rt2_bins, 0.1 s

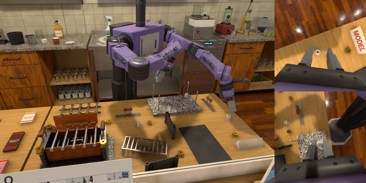R 269 -94 172, -27 -34 -90, -77 64 -1, 21. L 687 24 85, 42 14 -90, 31 -95 -1, 42. Base. Camera 809 -922 636, -56 66 -49, 76 65 0

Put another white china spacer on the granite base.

0 127 126 127 128 128 128 255 127 129 124 128 128 128 141 128 128 128
